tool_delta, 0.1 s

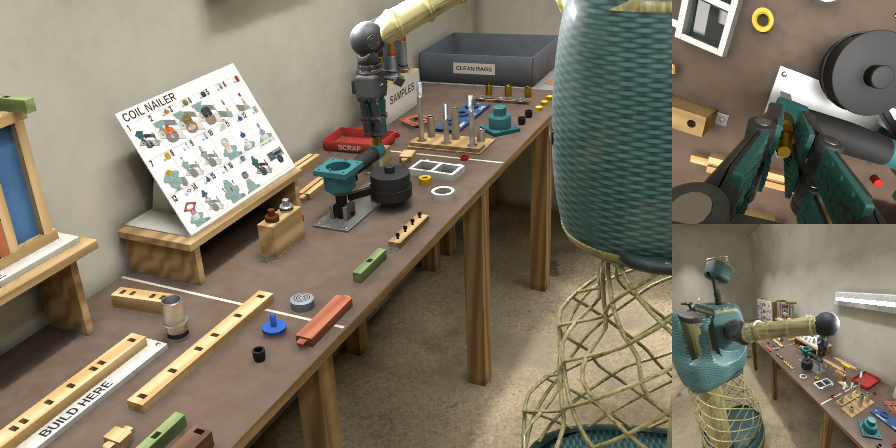R 39 673 2024, 1 100 0, -45 0 -89, 13. Base. Camera 845, -4 42 91, 100 9 0

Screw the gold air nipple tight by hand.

R497499500500499532494 B500500500
